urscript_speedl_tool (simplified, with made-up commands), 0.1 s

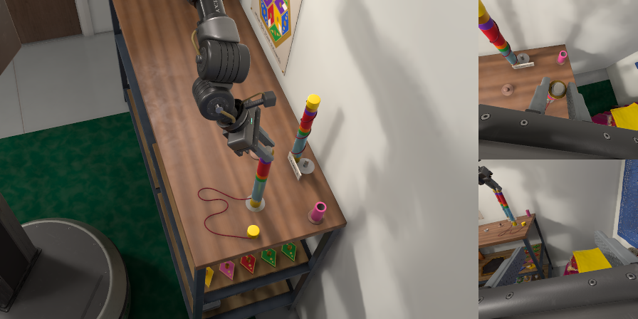R -307 1053 133, 95 13 29, 30 -3 -95, 110. L 146 962 642, 62 78 -6, -9 0 -100, 28. Base. Camera 1218, 7 84 54, 100 -8 0

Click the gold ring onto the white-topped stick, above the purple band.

right: speedl(in_tool([0.000, 0.000, 0.000, 0.00, 0.00, 0.00]), a=5)
right: rq_move(0)
left: speedl(in_tool([0.000, 0.000, 0.000, 0.00, 0.00, 0.00]), a=5)
left: rq_move(255)
set_base([0.000, 0.000, 0.00])
